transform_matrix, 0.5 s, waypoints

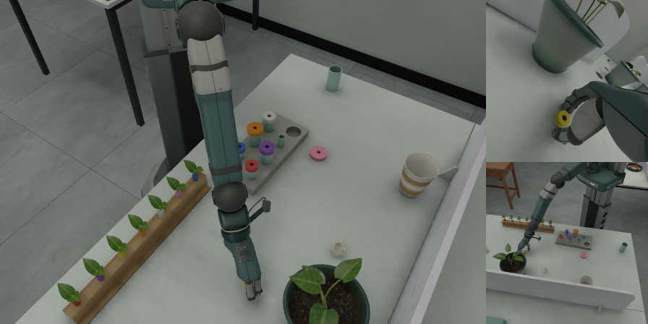R 732 8 15, 0 0 -100, 100 -2 0, 41, tips 15 19 124, 24 74 125, 6 75 125. Base. Camera 1124 -114 938, -62 17 -76, 26 97 0
matrix: 0.017 1.000 0.000 0.732 1.000 -0.017 0.004 0.008 0.004 0.000 -1.000 0.015; gripper: 0.041; thumb: 0.015 0.019 0.124; index: 0.024 0.074 0.125; middle: 0.006 0.075 0.125
base: 0.000 0.000 0.000

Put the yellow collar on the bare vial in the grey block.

matrix: 0.018 1.000 0.001 0.732 1.000 -0.018 0.002 0.008 0.002 0.001 -1.000 0.015; gripper: 0.028; thumb: 0.015 0.026 0.124; index: 0.024 0.068 0.125; middle: 0.006 0.066 0.125
